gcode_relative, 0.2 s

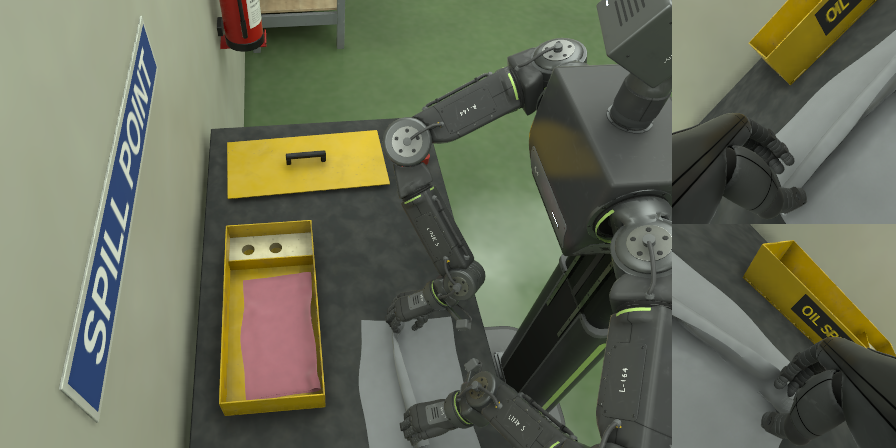R 351 72 45, 1 0 -100, 100 -1 1, 25, tips 13 21 104, 18 58 105, 3 59 105, -10 57 102, -24 59 92. L 353 283 43, 1 0 -100, -100 1 -1, 24, tips 12 -21 105, 18 -57 105, 3 -58 105, -11 -57 103, -23 -59 92. Base. Camera 552 603 1152, -5 -60 -80, -100 7 1

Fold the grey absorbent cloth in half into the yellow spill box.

T1 G91 G1 X-0.2 Y0.1 Z6.4 A0.0 B0.0 C0.0 S25.3
T1 M100 (middle) 0.3 -1.3 0.6
T2 G91 G1 X-0.1 Y-0.1 Z6.4 A0.0 B0.0 C0.0 S24.5
